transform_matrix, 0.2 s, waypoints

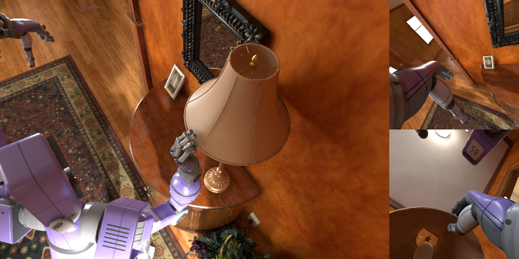R 269 -350 603, 38 -41 83, -55 62 56, 17, tips 15 31 124, 24 62 125, 6 62 125, -10 40 66. L 447 193 635, 0 0 -100, -100 0 0, 96, tips 15 12 123, 21 -106 124, 4 -106 125, -13 -107 122. Camera -82 -401 1246, 50 8 -87, 20 -98 3
right matrix: 0.744 -0.552 0.376 0.269 0.668 0.619 -0.412 -0.350 -0.005 0.558 0.830 0.603; gripper: 0.017; thumb: 0.015 0.031 0.124; index: 0.024 0.062 0.125; middle: 0.006 0.062 0.125; ring: -0.010 0.040 0.066
left matrix: 0.000 -1.000 -0.002 0.447 -1.000 0.000 -0.001 0.193 0.001 0.002 -1.000 0.635; gripper: 0.096; thumb: 0.015 0.012 0.123; index: 0.021 -0.106 0.124; middle: 0.004 -0.106 0.125; ring: -0.013 -0.107 0.122

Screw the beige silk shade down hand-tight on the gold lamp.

right matrix: 0.508 -0.716 0.478 0.241 0.861 0.421 -0.286 -0.385 0.004 0.557 0.831 0.603
left matrix: 0.000 -1.000 -0.001 0.447 -1.000 0.000 0.000 0.193 0.000 0.001 -1.000 0.635
